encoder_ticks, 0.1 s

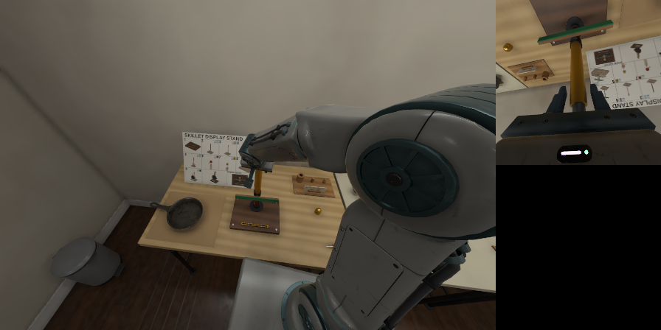R joints -29 7 10 125 -42 31 73, 460 222 304, 50 -2 -87, 3 100 0, 46. Torso joints 582. Base. Camera 2 168 793, 68 15 -71, 22 -98 0
1720,2123,2160,3475,1575,2401,2881,46,582,0,0,2048

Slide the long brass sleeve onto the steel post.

1721,2124,2160,3474,1577,2401,2879,46,582,0,0,2048
